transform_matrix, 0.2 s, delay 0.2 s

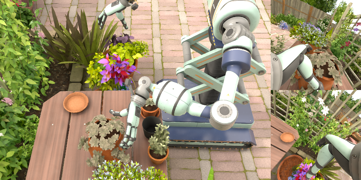R 585 92 916, 0 0 -100, 100 0 0, 96, tips 15 -12 123, 21 106 124, 4 106 125, -13 107 122. L 551 567 788, 77 29 -57, 33 -94 -4, 96, tips 15 37 106, 21 -129 107, 4 -130 108, -13 -131 105. Camera 446 1098 1738, 2 -61 -79, -100 -4 0
right matrix: 0.001 1.000 -0.001 0.585 1.000 -0.001 -0.001 0.092 -0.001 -0.001 -1.000 0.916; gripper: 0.096; thumb: 0.015 -0.012 0.123; index: 0.021 0.106 0.124; middle: 0.004 0.106 0.125; ring: -0.013 0.107 0.122
left matrix: 0.547 0.332 0.768 0.551 0.160 -0.942 0.294 0.567 0.821 -0.038 -0.569 0.788; gripper: 0.096; thumb: 0.015 0.037 0.106; index: 0.021 -0.129 0.107; middle: 0.004 -0.130 0.108; ring: -0.013 -0.131 0.105

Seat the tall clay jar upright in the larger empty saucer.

right matrix: 0.001 1.000 0.000 0.585 1.000 -0.001 -0.001 0.092 -0.001 0.000 -1.000 0.916
left matrix: 0.547 0.332 0.769 0.554 0.159 -0.942 0.294 0.568 0.822 -0.038 -0.568 0.787; thumb: 0.015 0.032 0.111; index: 0.021 -0.124 0.112; middle: 0.004 -0.125 0.113; ring: -0.013 -0.125 0.110
